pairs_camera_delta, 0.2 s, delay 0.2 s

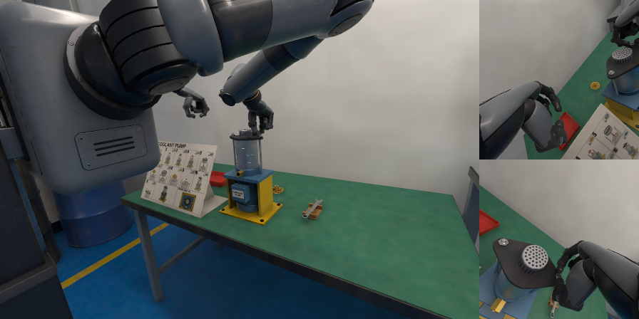R 75 -86 814, 8 96 26, 62 -26 74, 1, tips 17 33 107, 25 57 109, 6 44 66, -13 41 58. L -182 -178 962, 8 96 28, -80 23 -56, 6, tips 17 -30 108, 25 -62 109, 6 -44 75, -13 -40 67. Base. Camera 456, -8 -96 -27

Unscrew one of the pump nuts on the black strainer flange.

R: position x=+1 y=+1 z=+3 rotation rx=-3.7 ry=-42.1 rz=-11.7 grip=-1 thumb thumb_x=+2 thumb_y=+7 thumb_z=-3 index index_x=+0 index_y=-7 index_z=-4 middle middle_x=+0 middle_y=+1 middle_z=-2 ring ring_x=+0 ring_y=+1 ring_z=-1 | L: position x=+0 y=+0 z=+1 rotation rx=+0.0 ry=+0.0 rz=+0.1 grip=-1 thumb thumb_x=+0 thumb_y=+0 thumb_z=+0 index index_x=+0 index_y=-1 index_z=+0 middle middle_x=+0 middle_y=+1 middle_z=+0 | base forward=+0 left=+0 turn_left=+0.0
